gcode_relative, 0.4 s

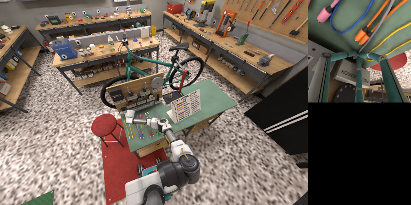R 714 113 13, 44 21 -87, -26 96 10, 5, tips 0 -19 198, 3 1 200, -4 0 200. Base. Camera 13 -26 1166, 57 -17 -80, -30 -95 -1

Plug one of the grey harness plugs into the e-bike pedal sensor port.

G91 G1 X-10.7 Y5.1 Z11.1 A0.6 B-0.4 C-3.6 S16.8
M100 (thumb) 0.0 -5.7 2.3
M100 (index) 6.4 3.7 4.7
M100 (middle) -6.5 4.5 4.7
